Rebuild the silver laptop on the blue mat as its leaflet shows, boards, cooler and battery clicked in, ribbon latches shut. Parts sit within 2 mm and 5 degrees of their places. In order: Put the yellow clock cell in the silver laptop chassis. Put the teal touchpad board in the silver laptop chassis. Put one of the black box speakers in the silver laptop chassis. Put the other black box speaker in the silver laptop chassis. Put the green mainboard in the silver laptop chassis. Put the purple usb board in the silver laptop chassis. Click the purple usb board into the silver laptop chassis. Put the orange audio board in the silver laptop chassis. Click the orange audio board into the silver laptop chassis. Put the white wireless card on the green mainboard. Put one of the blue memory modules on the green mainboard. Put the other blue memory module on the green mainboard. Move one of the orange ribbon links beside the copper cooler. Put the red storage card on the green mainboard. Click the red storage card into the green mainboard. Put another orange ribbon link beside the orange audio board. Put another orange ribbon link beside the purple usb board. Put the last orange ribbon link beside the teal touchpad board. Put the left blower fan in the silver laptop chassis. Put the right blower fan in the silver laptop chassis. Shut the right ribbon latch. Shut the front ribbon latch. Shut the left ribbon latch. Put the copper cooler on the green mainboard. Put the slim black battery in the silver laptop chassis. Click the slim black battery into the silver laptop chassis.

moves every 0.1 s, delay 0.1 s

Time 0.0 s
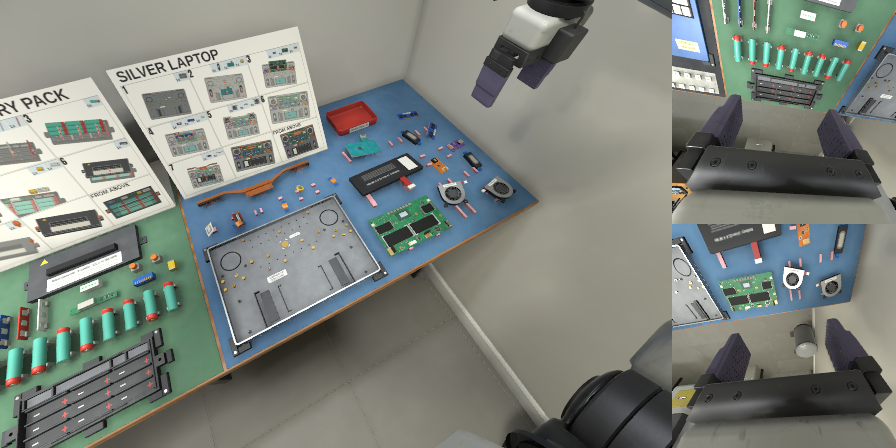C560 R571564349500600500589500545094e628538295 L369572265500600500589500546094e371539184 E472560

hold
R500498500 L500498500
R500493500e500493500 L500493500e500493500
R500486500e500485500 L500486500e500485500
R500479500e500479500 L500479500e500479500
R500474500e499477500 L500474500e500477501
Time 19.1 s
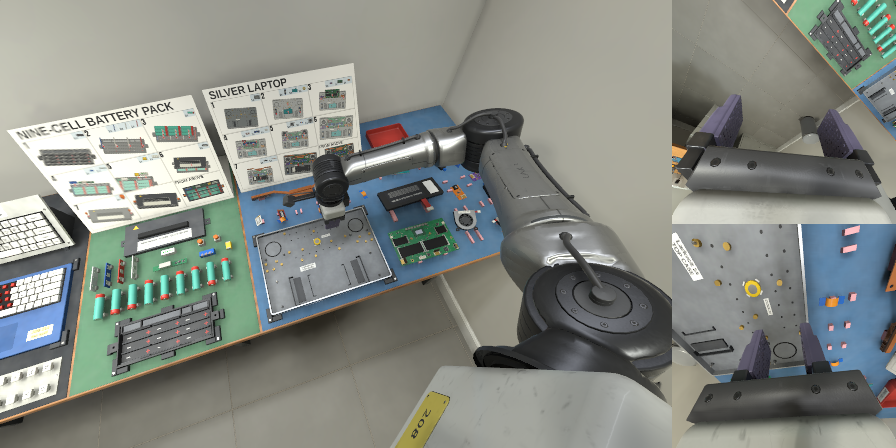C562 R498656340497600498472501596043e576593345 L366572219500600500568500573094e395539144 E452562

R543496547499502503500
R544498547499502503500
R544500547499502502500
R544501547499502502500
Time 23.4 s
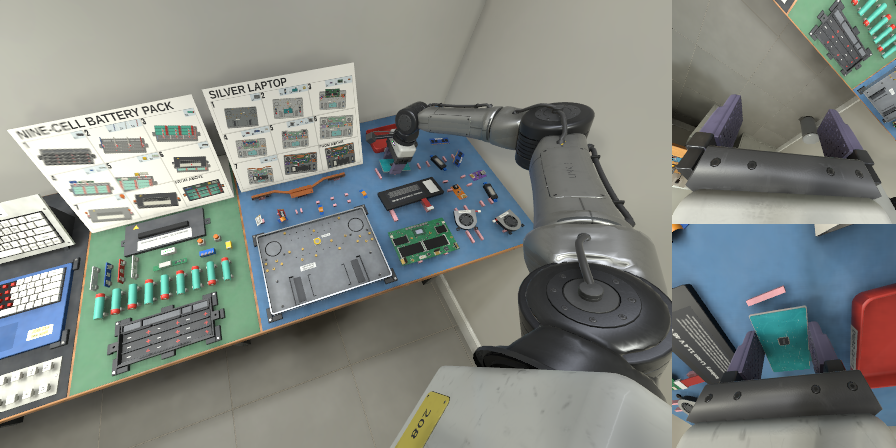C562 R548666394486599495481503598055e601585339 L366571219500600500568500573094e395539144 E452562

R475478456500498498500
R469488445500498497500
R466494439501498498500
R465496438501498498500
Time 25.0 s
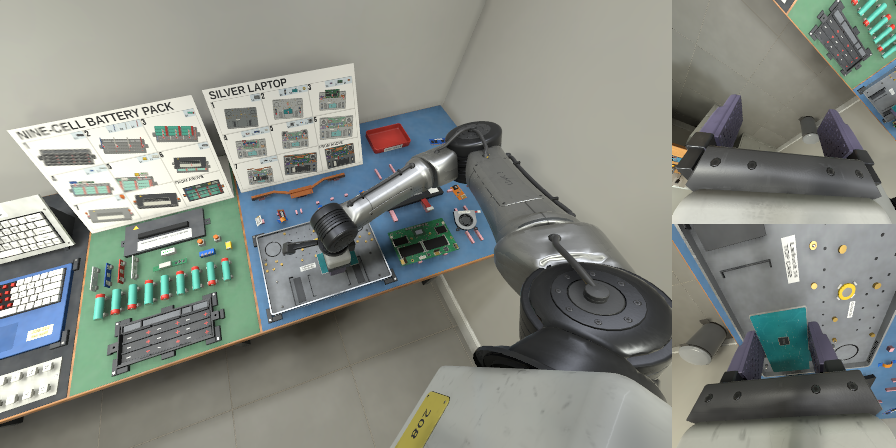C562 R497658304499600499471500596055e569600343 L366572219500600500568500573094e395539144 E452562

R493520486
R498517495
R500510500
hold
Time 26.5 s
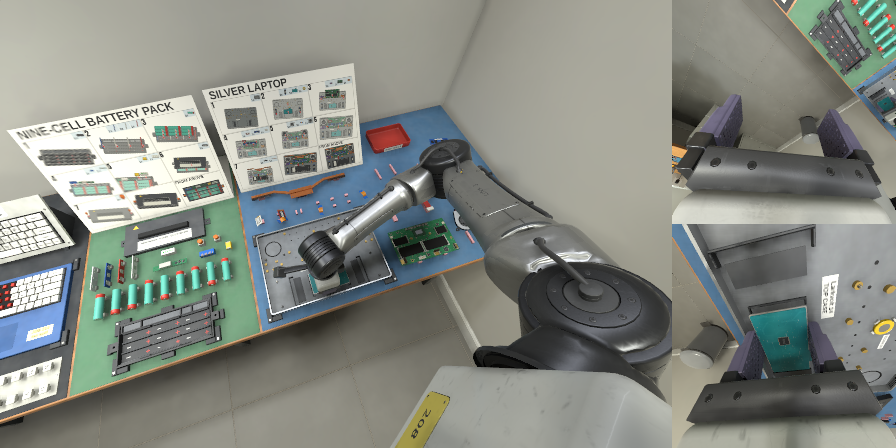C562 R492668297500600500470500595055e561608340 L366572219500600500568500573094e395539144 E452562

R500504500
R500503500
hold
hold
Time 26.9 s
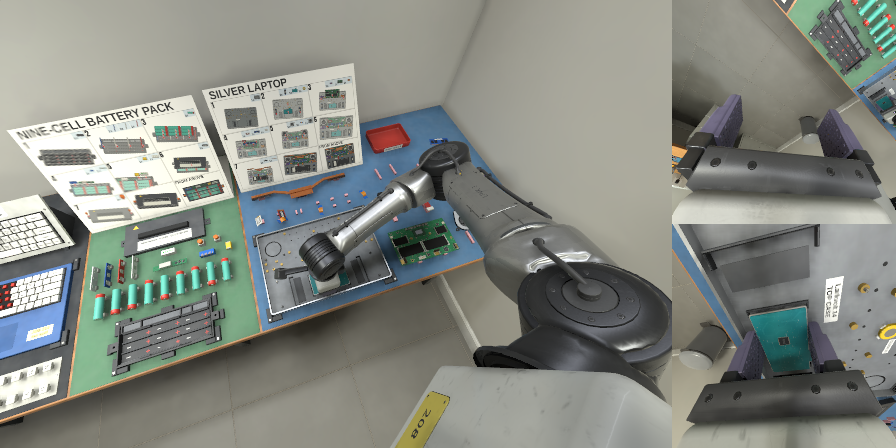C562 R493670297500600500470500595055e561609340 L366572219500600500568500573094e395539144 E452562

hold
hold
hold
R500500500500500500510
R500500500500500500504
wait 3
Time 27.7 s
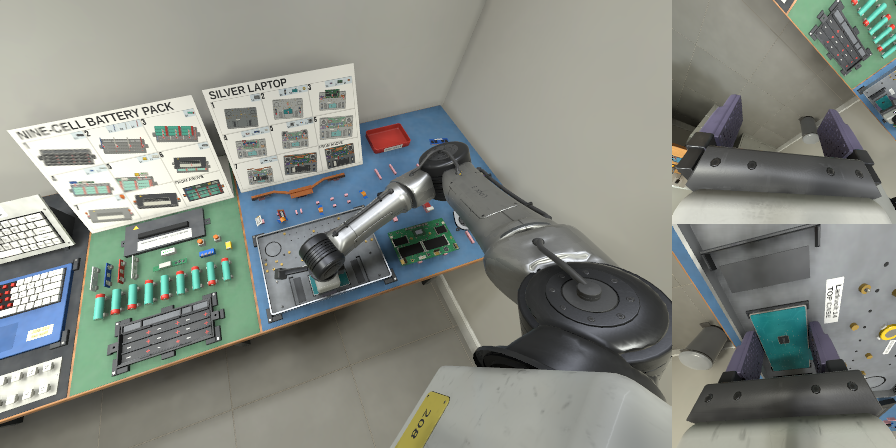C562 R493670297500600500470500595062e561609340 L366572219500600500568500573094e395539144 E452562

hold
hold
hold
R500488500
R502476502
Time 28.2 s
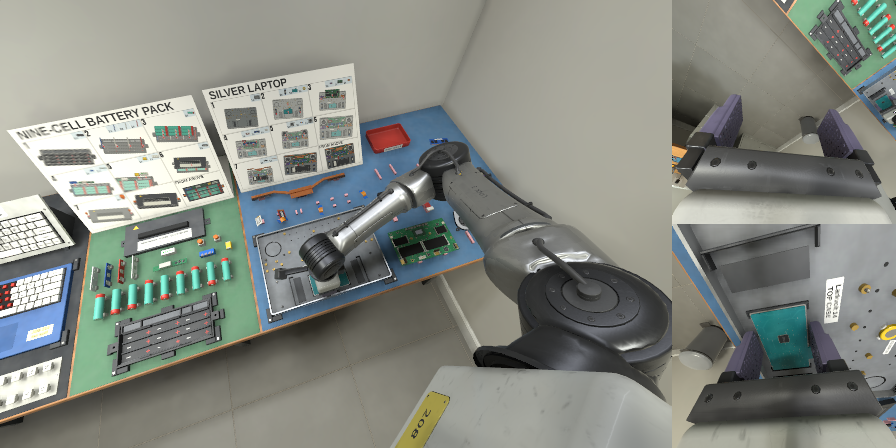C562 R493670297500600500470500595059e561609340 L366572219500600500568500573094e395539144 E452562

R511470514500505500500
R523474528500510500473
R535482542500514500500
R542490550500517500500
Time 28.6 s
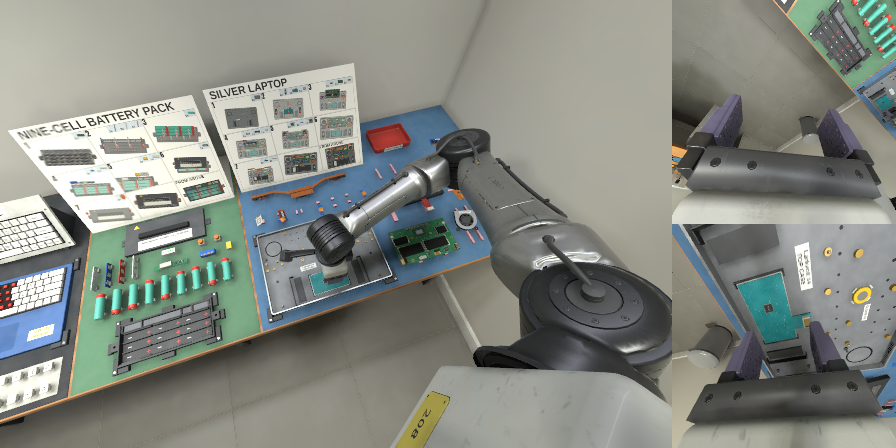C562 R499659304499600500479500598059e568603342 L366572219500600500568500573094e395539144 E452562

R545495553500518499500
R545496554500519499500
R544496554500519500500
R544497554500519500500
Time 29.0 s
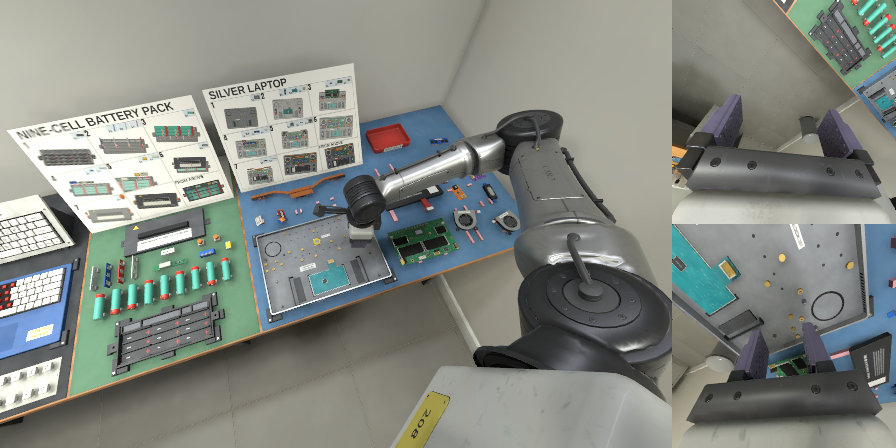C562 R517656326500600500505500600039e592591341 L366572219500600500568500573094e395539144 E452562

R545498554501518500500
R545498554501518500500
R545499554500519500500
R545500554500519500500
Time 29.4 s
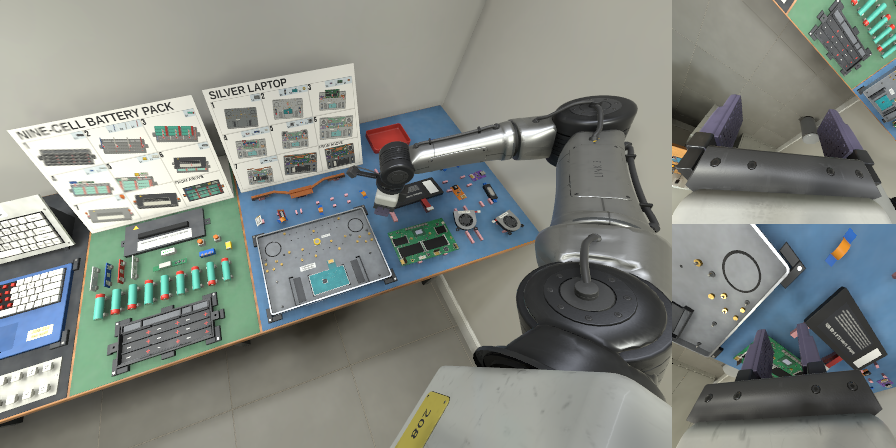C562 R536655348500600500531500595032e609579335 L366572219500600500568500573094e395539144 E452562

R544501554500519500500
R544502554500519500500
R544502554500519500500
R545503554501519499500
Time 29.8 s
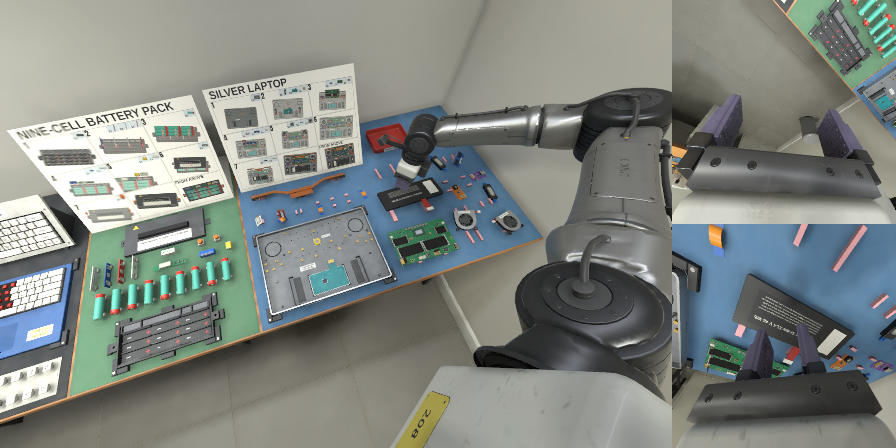C562 R555656370500600499556501583032e616574331 L366572219500600500568500573094e395539144 E452562

R545504553501518499500
R544505553500518500500
R542505551500518500500
R538505547501517500500e485511510
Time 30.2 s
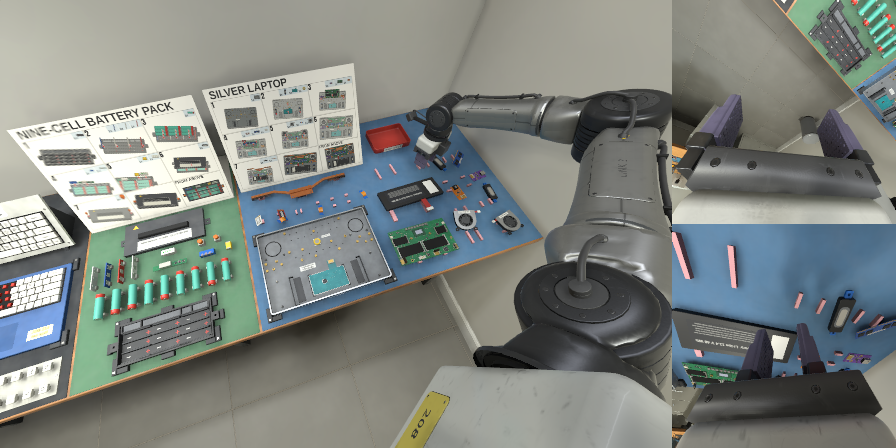C562 R574657392500600499576501565032e616574331 L366572219500600500568500573094e395539144 E452562

R531508538501513499500e482512511
R523511530501510500500
R513515517500506500500
R505515506
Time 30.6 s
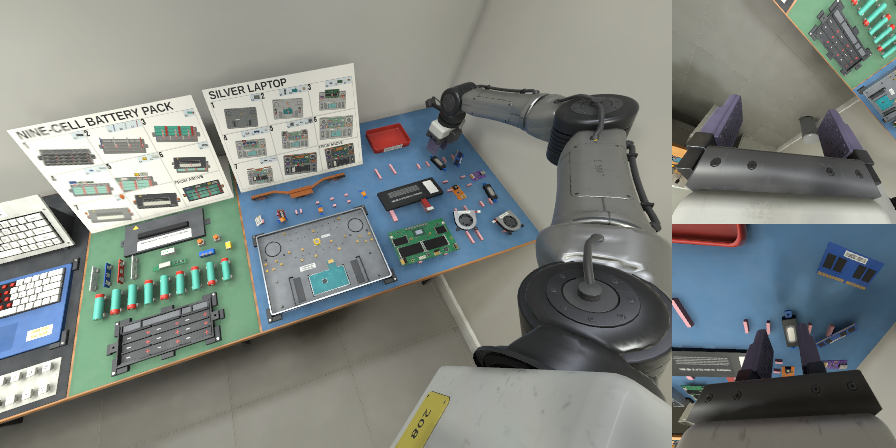C562 R586661406499600500586500551032e609579335 L366571219500600500568500573094e395539144 E452562

R500511501500500499500
hold
hold
hold
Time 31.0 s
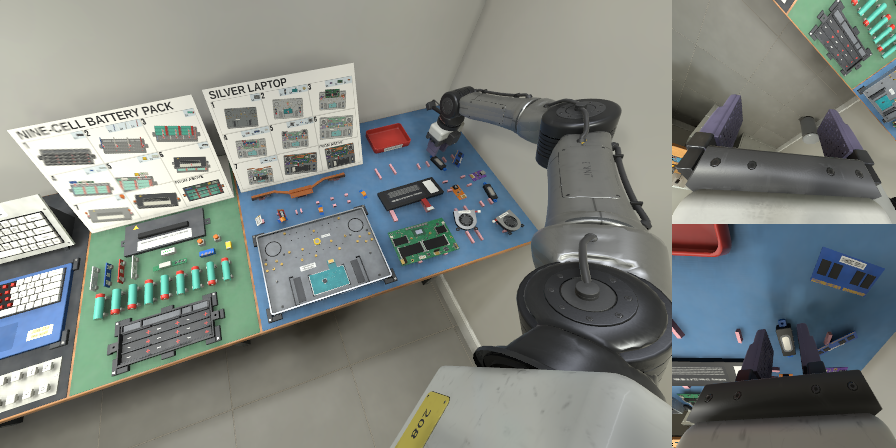C562 R587664407500600500587500550032e606582336 L366571219500600500568500573094e395539144 E452562

hold
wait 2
R499506500
R498512499
R498515499499499500500
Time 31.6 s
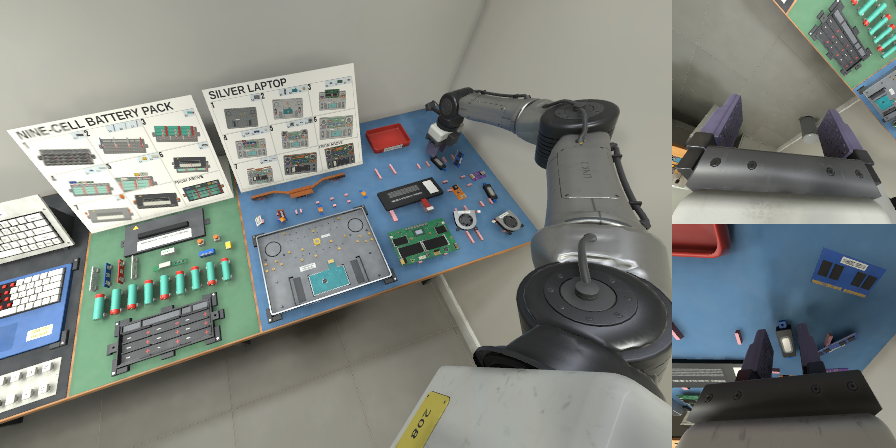C562 R586666407500600500586500550032e606582336 L366571219500600500568500573094e395539144 E452562

R500514499
R500511500500500500500
R500508500
R500505500
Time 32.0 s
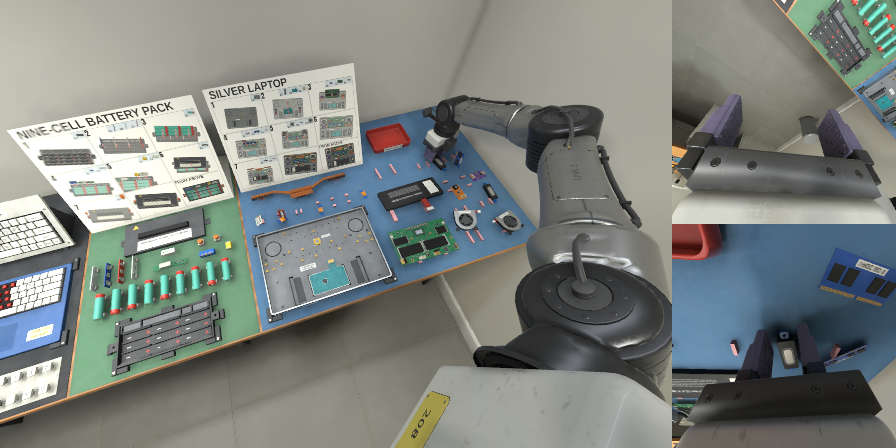C562 R586671407500600499586500551032e604586337 L366571219500600500568500573094e395539144 E452562

R500503500
hold
R500501500
R500501500500500500484
hold
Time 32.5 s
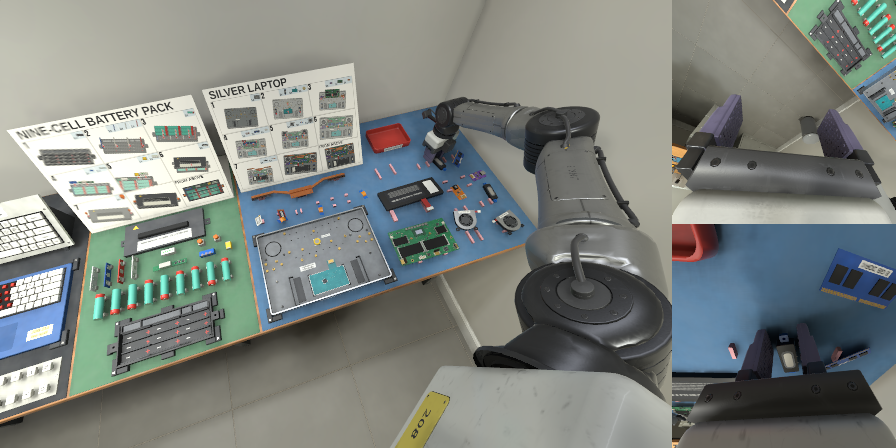C562 R586672407500600499586500551032e603586337 L366571219500600500568500573094e395539144 E452562

hold
hold
hold
hold
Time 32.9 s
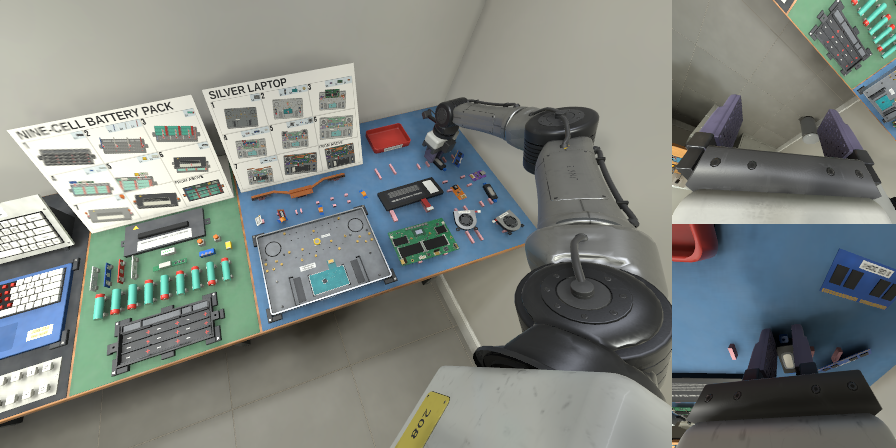C562 R586672407500600499586500551021e603587337 L366571219500600500568500573094e395539144 E452562

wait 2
R500488500
R499475499
R494466491500501500500
R486466479
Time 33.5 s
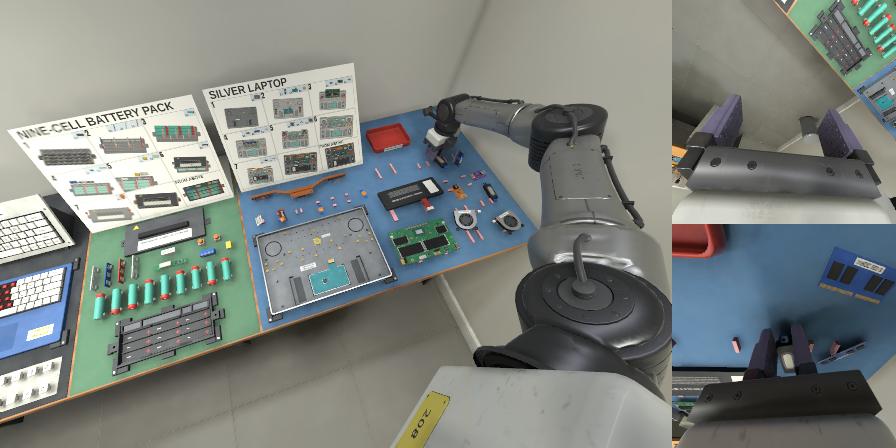C562 R586667407500600500586500551021e605584337 L366571219500600500568500573094e395539144 E452562

R475475461500503500500
R466486449499504500500
R462494442499504500500
R461496442499504500500
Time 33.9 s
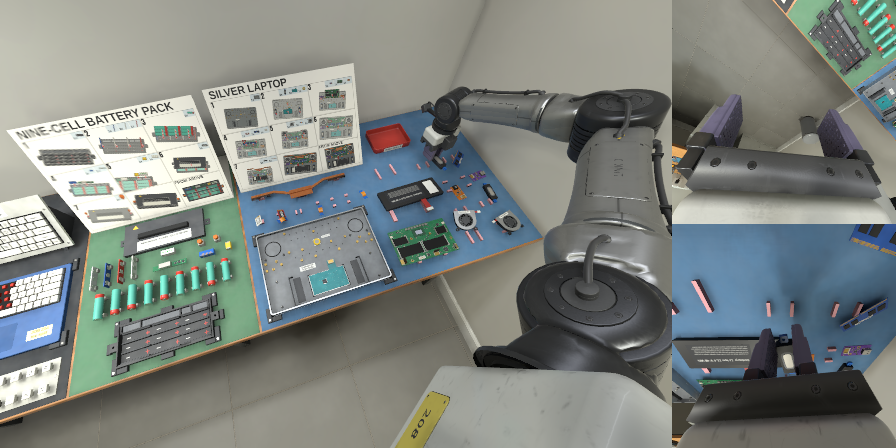C562 R577657393501600500588499547021e616574331 L366571219500600500568500573094e395539144 E452562

R462496442499504500500
R462497441499504501500
R461499441499504501500
R461501441499505500500
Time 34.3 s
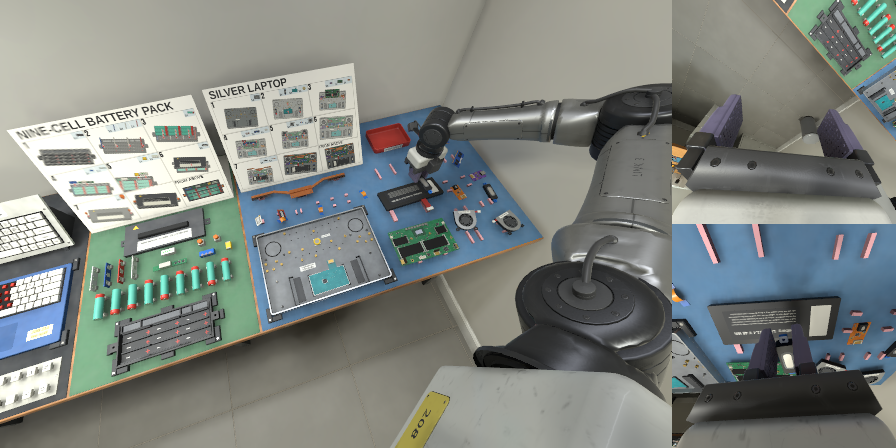C562 R561655370501600500591499542021e620570329 L366571219500600500568500573094e395539144 E452562

R461502441499505500500
R461503441500504500500
R462505442500504500500
R462506443499504500500e475520515
